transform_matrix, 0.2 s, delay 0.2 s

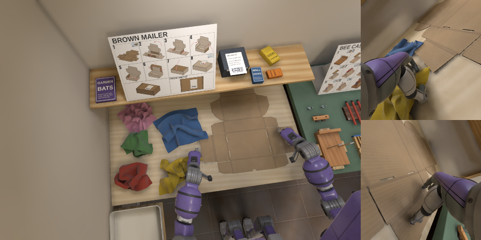R 571 -210 15, 14 -28 -95, 91 41 1, 64, tips 13 -7 124, 14 99 125, 6 44 74, -10 40 66. L 511 305 -4, 0 0 -100, -98 22 0, 27, tips 16 -18 106, 16 -76 107, 6 -43 74, -10 -40 66. Base. Camera 351 402 1216, 32 -3 -95, -13 -99 -1
right matrix: -0.390 0.911 0.135 0.571 0.867 0.413 -0.280 -0.210 -0.311 0.008 -0.950 0.015; gripper: 0.064; thumb: 0.013 -0.007 0.124; index: 0.014 0.099 0.125; middle: 0.006 0.044 0.074; ring: -0.010 0.040 0.066
left matrix: -0.215 -0.977 -0.002 0.511 -0.977 0.215 -0.001 0.305 0.001 0.001 -1.000 -0.004; gripper: 0.027; thumb: 0.016 -0.018 0.106; index: 0.016 -0.076 0.107; middle: 0.006 -0.043 0.074; ring: -0.010 -0.040 0.066
base: 0.000 0.000 0.000

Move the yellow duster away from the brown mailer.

right matrix: -0.391 0.911 0.134 0.570 0.867 0.413 -0.280 -0.212 -0.310 0.006 -0.951 0.010; gripper: 0.062; thumb: 0.015 -0.005 0.124; index: 0.015 0.099 0.125
left matrix: -0.217 -0.976 -0.001 0.511 -0.976 0.217 0.001 0.304 0.000 0.001 -1.000 -0.005; gripper: 0.023; thumb: 0.017 -0.021 0.106; index: 0.017 -0.072 0.107
